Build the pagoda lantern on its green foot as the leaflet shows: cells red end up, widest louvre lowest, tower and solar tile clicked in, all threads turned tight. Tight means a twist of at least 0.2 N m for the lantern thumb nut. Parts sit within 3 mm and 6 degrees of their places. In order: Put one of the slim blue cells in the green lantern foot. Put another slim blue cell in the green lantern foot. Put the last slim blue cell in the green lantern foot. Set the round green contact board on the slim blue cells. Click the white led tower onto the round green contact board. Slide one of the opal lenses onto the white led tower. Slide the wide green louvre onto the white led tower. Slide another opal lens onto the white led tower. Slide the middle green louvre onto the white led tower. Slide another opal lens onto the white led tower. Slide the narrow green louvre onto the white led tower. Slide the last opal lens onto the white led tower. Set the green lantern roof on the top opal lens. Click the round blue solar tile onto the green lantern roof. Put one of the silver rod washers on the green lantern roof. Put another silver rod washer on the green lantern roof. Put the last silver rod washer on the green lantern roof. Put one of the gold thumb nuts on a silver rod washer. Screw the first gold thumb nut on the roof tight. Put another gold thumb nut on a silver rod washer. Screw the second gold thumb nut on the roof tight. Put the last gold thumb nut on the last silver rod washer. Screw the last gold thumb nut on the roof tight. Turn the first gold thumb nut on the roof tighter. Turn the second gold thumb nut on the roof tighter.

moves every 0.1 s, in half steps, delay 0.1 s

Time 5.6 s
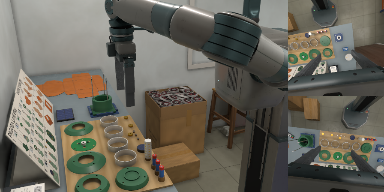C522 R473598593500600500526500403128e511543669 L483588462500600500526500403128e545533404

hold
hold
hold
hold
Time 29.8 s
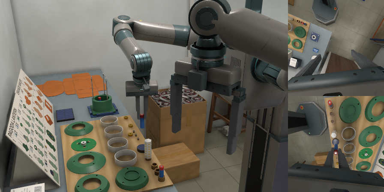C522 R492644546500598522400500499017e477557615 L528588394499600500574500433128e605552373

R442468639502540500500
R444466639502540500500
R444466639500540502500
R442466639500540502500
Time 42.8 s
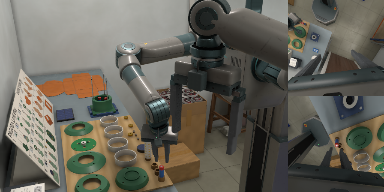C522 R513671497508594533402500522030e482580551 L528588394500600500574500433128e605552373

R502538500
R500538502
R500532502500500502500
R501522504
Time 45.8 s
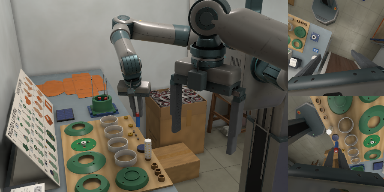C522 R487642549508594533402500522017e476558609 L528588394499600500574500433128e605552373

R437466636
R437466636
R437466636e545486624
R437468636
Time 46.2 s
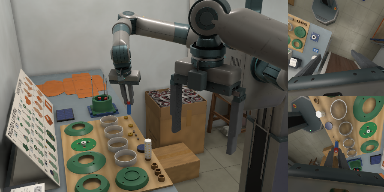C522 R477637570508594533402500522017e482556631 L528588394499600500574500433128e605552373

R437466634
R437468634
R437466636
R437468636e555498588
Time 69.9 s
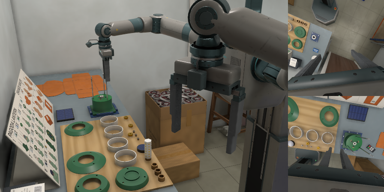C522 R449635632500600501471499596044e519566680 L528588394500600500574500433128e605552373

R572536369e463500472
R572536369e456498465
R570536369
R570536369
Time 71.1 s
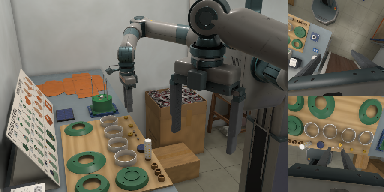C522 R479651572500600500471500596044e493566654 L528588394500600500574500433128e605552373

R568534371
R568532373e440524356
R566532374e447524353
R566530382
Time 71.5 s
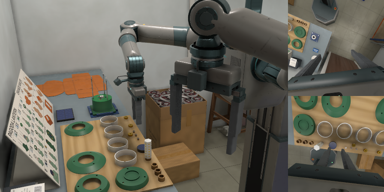C522 R491658549500600500471500596044e479570627 L528588394500600500574500433128e605552373

R555526402
R543518426
R525510457
hold
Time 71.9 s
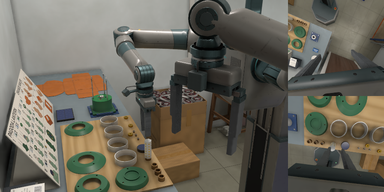C522 R499662534500600500471500596044e475573613 L528588393500600500574500433128e605552373

hold
hold
hold
hold
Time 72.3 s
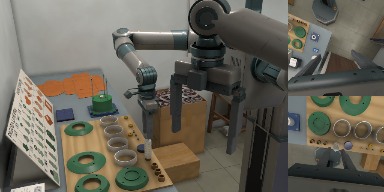C522 R500662531501600500471500596044e475574610 L528588394499600500574500433128e605552373

hold
hold
R501500504
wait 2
R500498502500500502500
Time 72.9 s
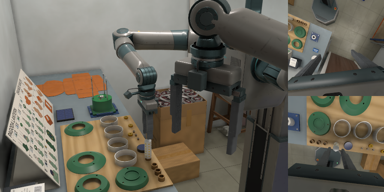C522 R500662531501600500471500596044e475574610 L528588394500600500574500433128e605552373

hold
hold
hold
R503500504
hold
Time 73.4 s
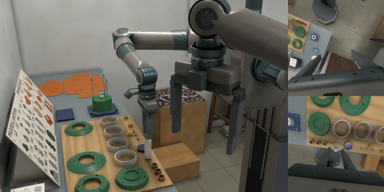C522 R500662531500600500471500596044e475574610 L528588394500600500574500433128e605552373

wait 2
R502508502
R502520502
R502532502
R500538502
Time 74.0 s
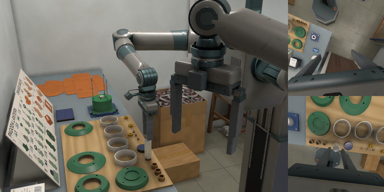C522 R500664531500600500471500596044e475575610 L528588394499600500574500433128e605552373

R500540502
R502540502e501526492
R502536502e501522492
R502532502
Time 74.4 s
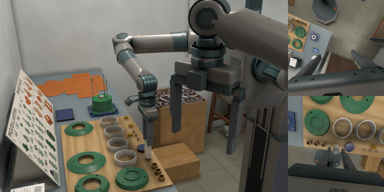C522 R500672531500600500471500596044e475580609 L528588394499600500574500433128e605552373

R502522502
hold
hold
hold
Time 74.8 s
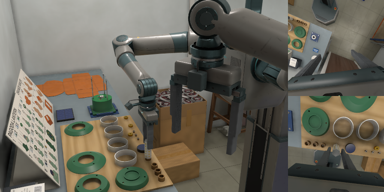C522 R500675531500600500471500596044e475582608 L528588394500600500574500433128e605552373

R500498502500500500460
R500498502500500500460
R500498502500500500460
R502498502500500500490
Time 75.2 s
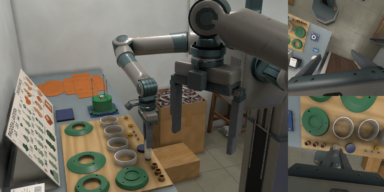C522 R500675531500600500471500596027e475582608 L528588394500600500574500433128e605552373

R502498502500500500490
R502498502500500500490
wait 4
R501482504
R501466504
R499446508
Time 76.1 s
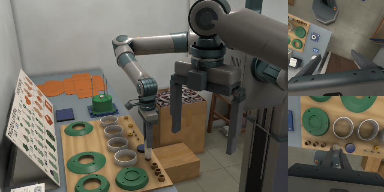C522 R500674531500600500471500596027e475582608 L528588394500600500574500433128e605552373

R495438517
R479436546e509452557 Le496498501
R462438577e519452592
R450442603e531454625
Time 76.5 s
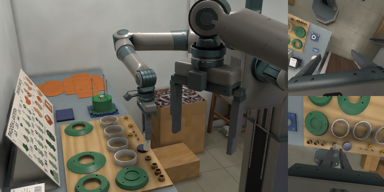C522 R497663536500600500471500596027e476574616 L528588393500600500574500433128e605552373

R444444619e542456635
R443446625e551460638
R443446625e558466632
R441444625e565468627
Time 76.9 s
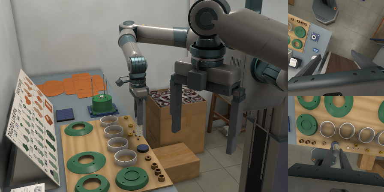C522 R488654555500600500471500596027e484567638 L528588394499600500574500433128e605552373

R439446625e568478619
R439446625e574480616
R441446625500498500500e573488601
R441448625e574490593
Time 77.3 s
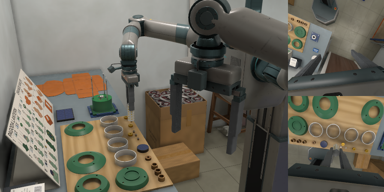C522 R480647573500600500471500596027e492564653 L528588394499600500574500433128e605552373

R441446625e572492583
R441446625
R441446625
R441446625502500500500
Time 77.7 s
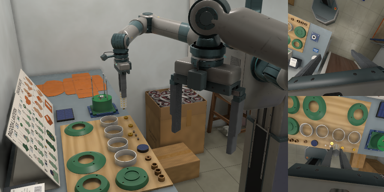C522 R469637595500600499470501595027e508563671 L528588394499600500574500433128e605552373

R441446625
R441444623
R441446623e537494528
R441444623
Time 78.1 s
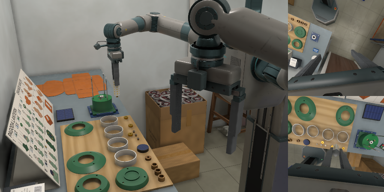C522 R459629615501600499470501595027e516563678 L528588394499600500574500433128e605552373

R441444625
R441446625
R441448625
R439452625
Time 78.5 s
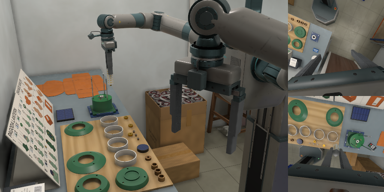C522 R451621632501600499470501595027e520563681 L528588394499600500574500433128e605552373

R438458626
R438468628e488486490
R438480628e481488485
R444492615e481490483
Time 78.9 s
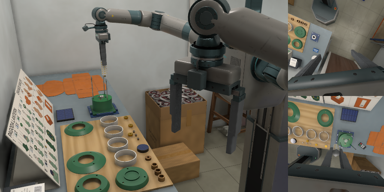C522 R440615655501600499470501595027e520561680 L528588394499600500574500433128e605552373

R453506597e477494482
R468532566
R480562540
R491598518
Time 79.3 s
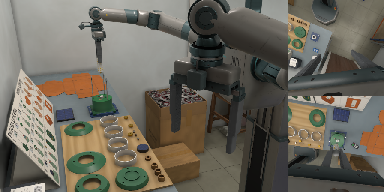C522 R433619668501600499470501595027e517562679 L528588394500600500574500433128e605552373

R497622509
R500636502
R502636500
R504614499
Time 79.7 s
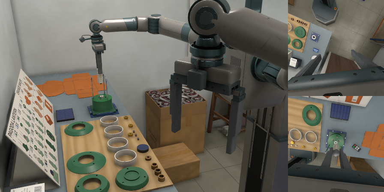C522 R433639669501600500470500595027e517568679 L528588394500600500574500433128e605552373

R504584499
R504548499
hold
hold
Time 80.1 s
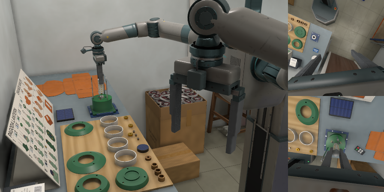C522 R433651669500600500470500595027e517572679 L528588394500600500574500433128e605552373

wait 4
R502496498
hold
hold
R504496497
hold
hold
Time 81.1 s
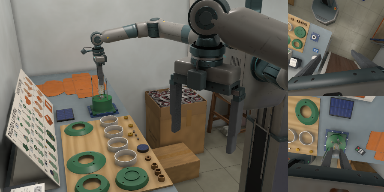C522 R433651669500600500470500595027e517572679 L528588394500600500574500433128e605552373

hold
R502504500500498500500
R502512500
R502516500
R502516500
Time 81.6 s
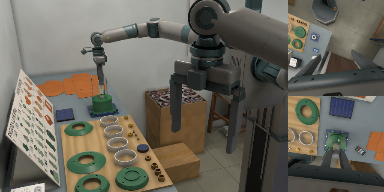C522 R433652669501600500469500595027e517572679 L528588394500600500574500433128e605552373

R502516500
R502518500
R502518500
R502518500e493500495 Le496500501
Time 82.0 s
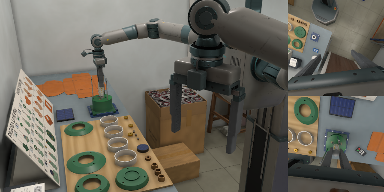C522 R433655669500600500469500595027e516573679 L528588394500600500574500433128e605552373

R502520500
R502524500
R502526500
hold
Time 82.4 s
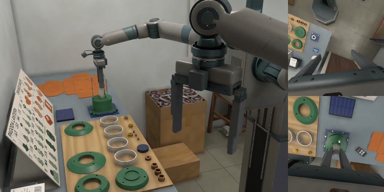C522 R433656669500600500469500595027e516573679 L529588394499600500574501433128e605552373

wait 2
R502516502
R502508502
R502498500
R502492500
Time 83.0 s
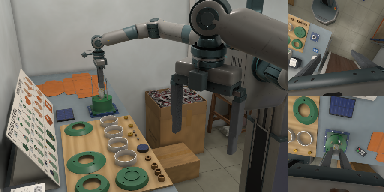C522 R433656669500600500469500595027e516573679 L529588394499600500574500433128e605552373

R502490500
hold
hold
hold
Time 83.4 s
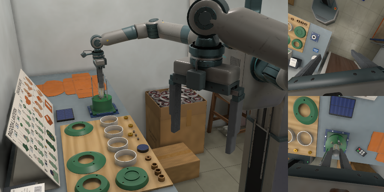C522 R432655669501600500469500595027e516573679 L528588394500600500574500433128e605552373

hold
hold
hold
hold
hold
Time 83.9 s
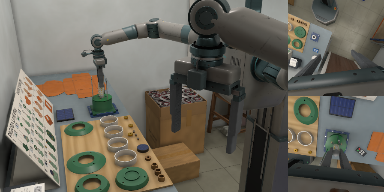C522 R433655669500600500469500595027e516572679 L528588394500600500574500433128e605552373

hold
R502502500
R502506500
hold
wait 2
